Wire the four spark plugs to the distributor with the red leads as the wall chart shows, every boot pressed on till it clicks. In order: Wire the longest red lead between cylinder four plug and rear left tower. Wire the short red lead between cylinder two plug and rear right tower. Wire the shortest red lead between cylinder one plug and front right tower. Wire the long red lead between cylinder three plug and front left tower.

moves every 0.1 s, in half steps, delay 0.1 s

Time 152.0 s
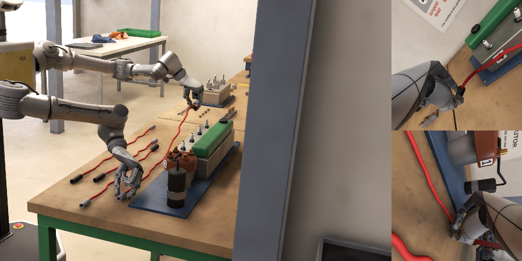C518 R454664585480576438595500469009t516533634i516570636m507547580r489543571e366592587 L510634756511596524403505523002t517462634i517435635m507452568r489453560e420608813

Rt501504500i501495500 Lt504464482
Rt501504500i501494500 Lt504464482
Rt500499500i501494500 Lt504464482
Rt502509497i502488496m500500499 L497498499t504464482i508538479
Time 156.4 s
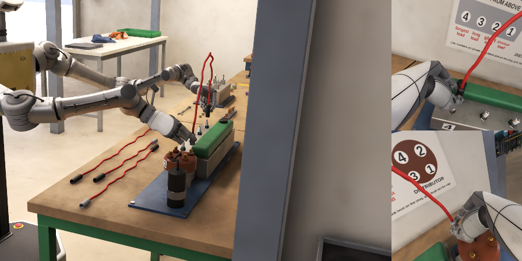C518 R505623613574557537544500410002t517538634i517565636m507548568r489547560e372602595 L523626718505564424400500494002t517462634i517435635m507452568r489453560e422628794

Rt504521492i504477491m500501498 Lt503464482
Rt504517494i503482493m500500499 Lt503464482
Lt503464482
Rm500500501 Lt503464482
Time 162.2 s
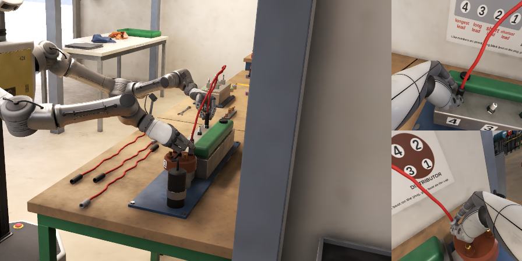C518 R505630614575556536544498410002t517539633i517565636m507549567r489547560e371607596 L523635718505570429400501494002t517462634i517436635m507452568r489453560e421630793

Rt504532485i507464482 Lt505462481
Rt503528487i505468485r500500499 Lt505463481
Rt504532484i507465482 Lt505463481
Rt504536482i507462480 Lt505463481
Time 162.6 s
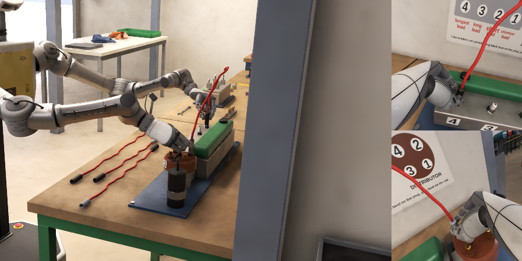C518 R505630614575556536544498410002t517538633i517565636m507549567r489547560e371607595 L523635718505570429400501494002t517462634i517435635m507452568r489453560e420630794

Rt504537481i507461479 Lt505463481
Rt504537481r500500501 Lt505463481
Rt504536482 Lt505463481
Rt504536482 Lt505463481
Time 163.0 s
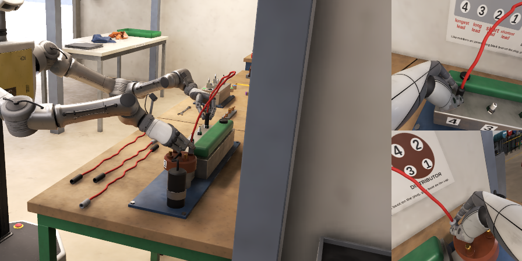C518 R505630614575556536544498410002t517539633i517565636m507549567r489547560e371607595 L523635718505570429400501494002t517462634i517435635m507452568r489453560e420630794

Rt504536482 Lt505463481
Rt504536482 Lt505463481
Rt504536482 Lt504463481
Rt504536482 Lt504463481
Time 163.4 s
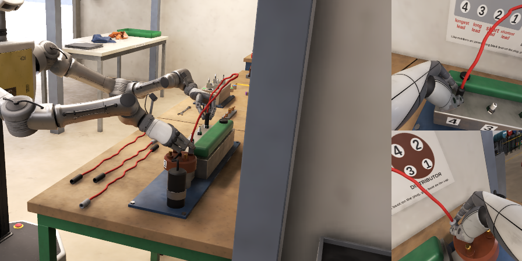C518 R505630614575556536544498410002t517539633i517565636m507549567r489547560e371607595 L523635718505570429400501494002t517462634i517435635m507452568r489453560e420630794

Rt504536482 Lt504463481
Rt504536481 Lt504463481
Rt502525490i504473489 Lt503474489i505525489
Rt501506498i501493498 L497494499t501494498i501506498
R497498499t500499500i499500500 Lt500501500i500499500
Ri499501500
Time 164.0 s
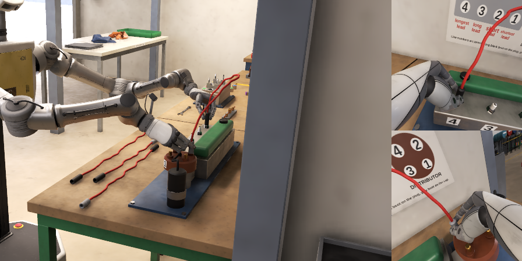C518 R505630614575556536544498410004t516537634i518566636m507549567r489547560e371607595 L523635718505570429400501494004t516463634i517434635m507452568r489453560e420630794

hold
Rt500500499i500501500 Lt500500499i500500499
Rt500497499i500503499 Lt500503500i500497500
Rt499492500i499507499m500499505r500498504 Lt499509500i500492500m500500502r500502504
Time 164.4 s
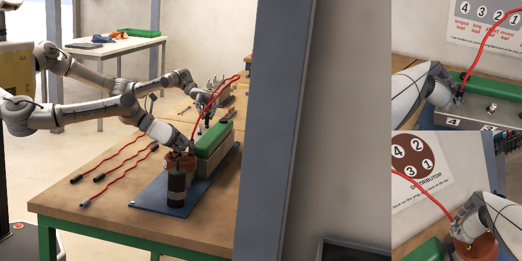C518 R505630614575556536544498410007t516536633i517568636m507549567r489547560e371607596 L523634718506570428400502494006t516465634i517433635m507452568r489453560e421630794

Rt498491501i499507500m500500505r500497507 Lt499509500i500491500m500501508r500501506
Rt499494501i499504500m500498508r500497507 Lt499506500i500496500m499501507r500501506
Rm500499508r500499506 Lt500502500m499500507r501501506
Rm500498505 Lm500500502
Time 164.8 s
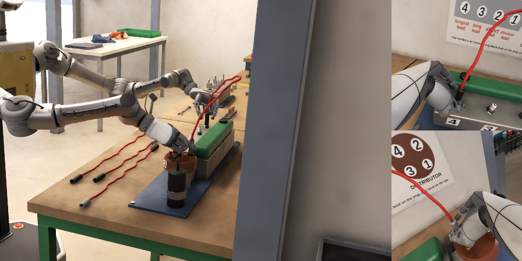C518 R505630614575556536544498410018t515527634i516575636m507547575r489543568e371607596 L523634718506570428400501494019t515474634i517424635m507453575r489455567e421630794

Rm499500502r500500502 L497498499m500500502r500501503
Rm499500502r500500501 Lm500500502
Rr500500501 L497500499
R496500500 Lm500500502r500500501
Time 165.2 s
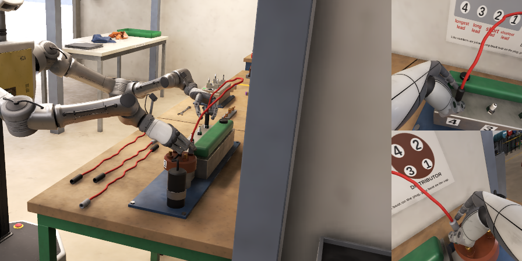C518 R505630614575556536544498410018t515527634i516575635m506547579r489544571e371607596 L523634718506570428400501494019t515474634i517425635m507453578r489456571e420630794

R494498499 L497496502
R485490495 L496486509
R472478489 L495474522
R455466481 L493458537
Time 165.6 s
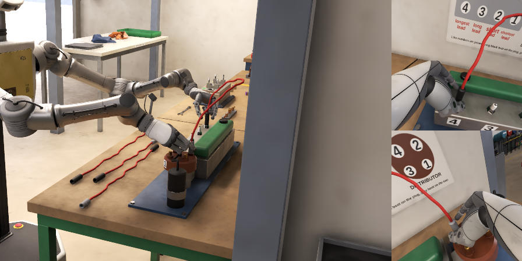C518 R503629613575556536544498410018t515527634i516575635m506547580r489544571e369606593 L523633719506570428400501494019t515474634i517425635m507453580r489456571e420629795

R441456478 L485448552
R424456484 L470448561498500501500
R410460492 L455454568497500502500
R403466499501498502500 L440462570500502500500
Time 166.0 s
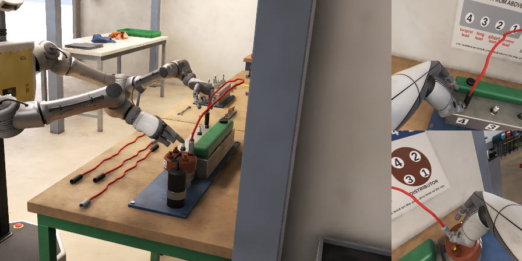C518 R489621609575556535544498410018t515527634i516575635m506547580r489544571e357604581 L519623731506569428400501493019t515474634i517425635m507453580r489456571e417626807

R399468504499498506500 L437474562509504499500
R397476500493496511500 L455490537522508498500
R407486494486492516500 L475502509531508497500
R435500486480488522500 L488508489536508497500
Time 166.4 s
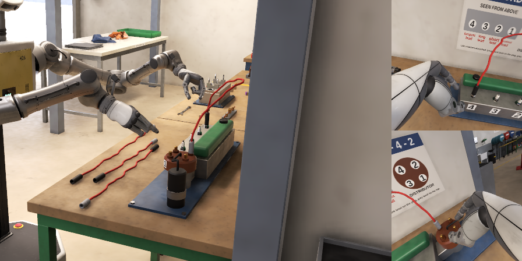C518 R467615609572560534545496411018t515527634i516575635m506547580r489544571e343599571 L508620742505576435400503496019t515474634i517425635m507453580r489456571e413622817

R460508480477486524500 L493512481537508496500
R473510479475486525500e494474494 L492514479537508496500
R476510480474486526500e498478497 L485514476537508496500
R477510481473488524500 L480516472537506496500
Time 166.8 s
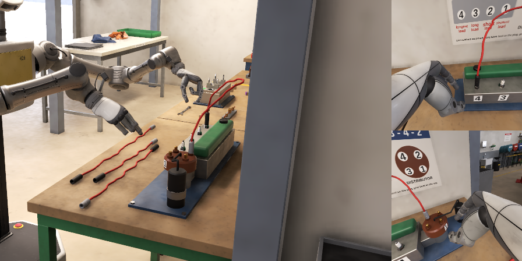C518 R459618605557577528554490417018t515527634i516575635m506547580r489544571e340592568 L506624739505591458400507503019t515474634i517425635m507453580r489456571e417617814

R480512482474488523500 L476518468535506495500
R478514480474488523500 L472520463535508495500
R480512479473488524500 L472522459536508497500
R480514479473488524500 L468524456537506496500
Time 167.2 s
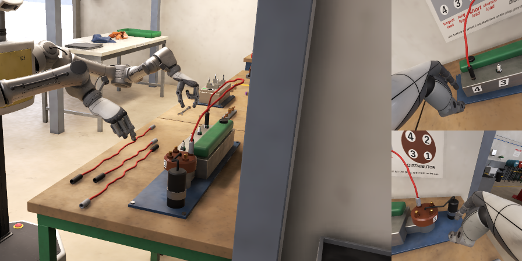C518 R453621600541590515564484425018t515527634i516575635m506547580r489544571e340587568 L501628733507598484401509511019t515474634i517425635m507453580r489456571e421615807

R480516482474488523500 L463526452537506496500
R477518481474488523500 L458528448535508495500e525496449
R477518479474488523500 L456528445535508495500t500499500i499501500
R476522477473488524500 L453530442536508497500i500501500
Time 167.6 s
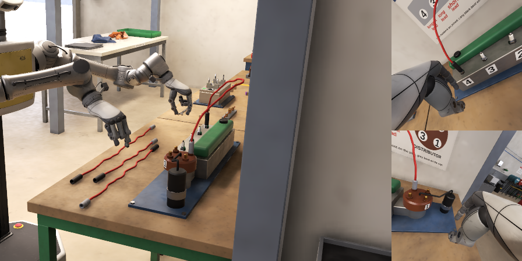C518 R449626595523597500573482435018t515527634i516575635m506547580r489544571e341584569 L494635724511599510402509518019t515474634i517425635m507453580r489456571e426615797

R475524475473488524500 L450534439536506497500t501489498i501511498m500500499r500500498
R475528475474488523500 L448536438537506496500t500500501i500501500m500500501r500501500
R474530474474488523500 L448534438537506496500t500499500i500501500m500500501r500500501
R473530472474488523500 L448534438536508497500t500489497i501511497m500500498r500500499
